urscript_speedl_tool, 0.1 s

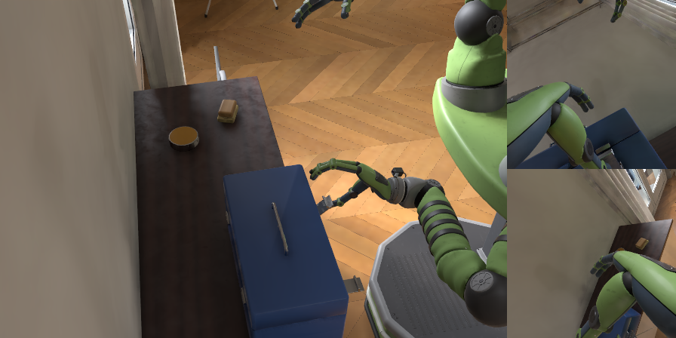R 129 653 1153, -56 23 -80, -68 43 60, 118, tips 15 -28 141, 23 110 144, 6 110 144. L 137 1001 957, -93 37 -1, 37 93 0, 100, tips 15 17 143, 23 -98 144, 6 -98 144. Camera 1167, -2 70 72, 100 3 0

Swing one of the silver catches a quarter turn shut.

speedl(in_tool([0.000, 0.000, 0.000, 0.00, 0.00, 0.00]), a=5) # right
rq_move(0) # right
set_thumb([0.000, 0.000, 0.000]) # right
set_index([0.000, 0.000, 0.000]) # right
set_middle([0.000, 0.000, 0.000]) # right
speedl(in_tool([-0.007, -0.055, 0.029, 0.00, 0.00, 0.00]), a=5) # left
rq_move(40) # left
set_thumb([0.000, 0.000, 0.000]) # left
set_index([0.000, 0.000, 0.000]) # left
set_middle([0.000, 0.000, 0.000]) # left
